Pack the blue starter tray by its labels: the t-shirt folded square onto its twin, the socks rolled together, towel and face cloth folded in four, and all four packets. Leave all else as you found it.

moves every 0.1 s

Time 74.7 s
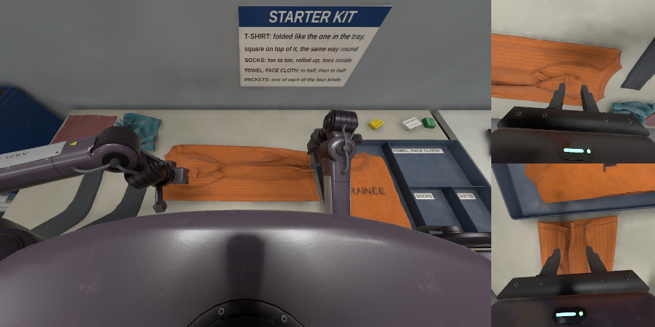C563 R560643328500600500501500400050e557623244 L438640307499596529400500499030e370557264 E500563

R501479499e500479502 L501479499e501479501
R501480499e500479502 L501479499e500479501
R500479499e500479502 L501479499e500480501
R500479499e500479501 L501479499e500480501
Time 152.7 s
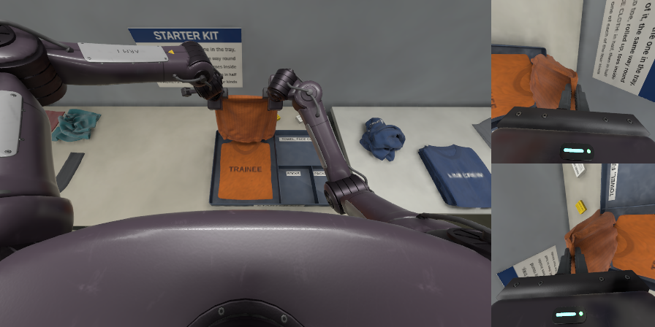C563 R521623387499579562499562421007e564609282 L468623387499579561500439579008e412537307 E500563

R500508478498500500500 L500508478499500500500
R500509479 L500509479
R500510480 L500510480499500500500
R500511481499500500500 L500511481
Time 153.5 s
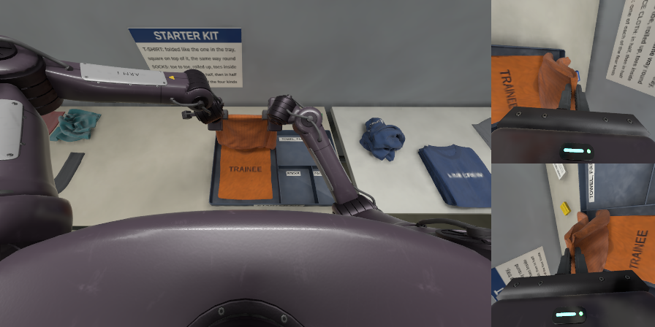C563 R521634371499580560499560420007e570615270 L468634371499581559500441581008e407541306 E500563

R500514482 L500513482e499506500
R500514482499500500500 L500514482499500500500e501507502
R501514483 L500515483e501507501
R500512487499500500500 L500512487
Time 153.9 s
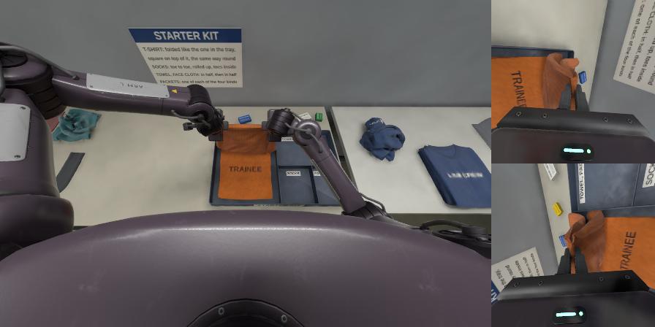C563 R522640364499581559500559419007e576615265 L468640364499581558501442581008e407543306 E500563

R501509491499500500500 L500508490
R500505494 L500504494
hold
hold
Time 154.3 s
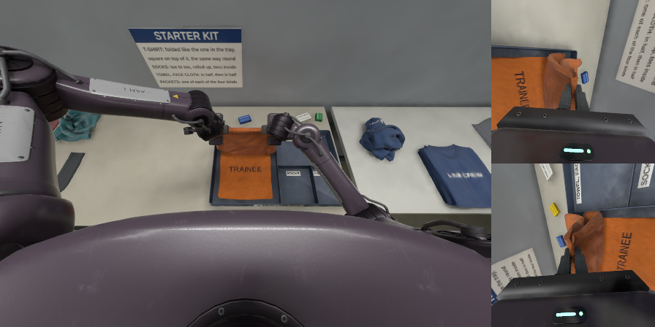C563 R521642363499581558500558419007e578615264 L469642363499581558501442581008e407545306 E500563

hold
hold
L499498499
hold
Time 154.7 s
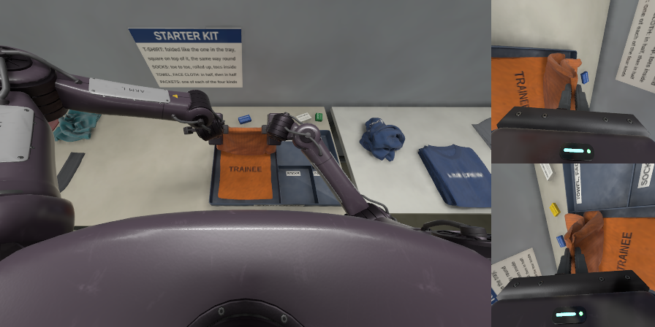C563 R521642363499581558500558419007e577615264 L468642363499581558501442581008e406545306 E500563

hold
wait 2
R500502495 L500502495
R500505490 L499505490
R500508485 L499509485
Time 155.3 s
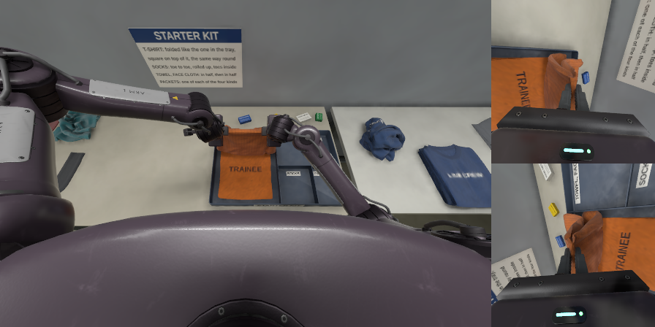C563 R521643361499581558500558419007e579615263 L468643361499581558501442581008e406545306 E500563

R500511482 L500511482
R501513480 L500512480
R501513481 L500512480
R500513481 L500513481e502506502
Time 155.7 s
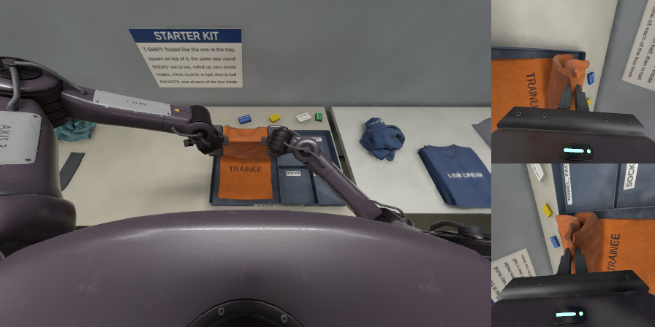C563 R521649353499581558500558419007e587612260 L468648353499581558501442581008e405549306 E500563

R500513481 L500514482
R500514482 L500513482
R499513482 L499513481
R499513482 L499513481
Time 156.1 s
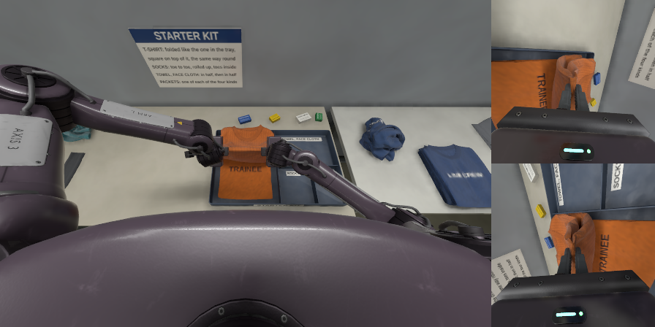C563 R521655346499581558500558419007e594608259 L468655346499581558501442581008e406552306 E500563

R499514482 L500513482
R499514482 L500514482
R500514482 L500514482
R500514482501500500500 L500514482e495517496
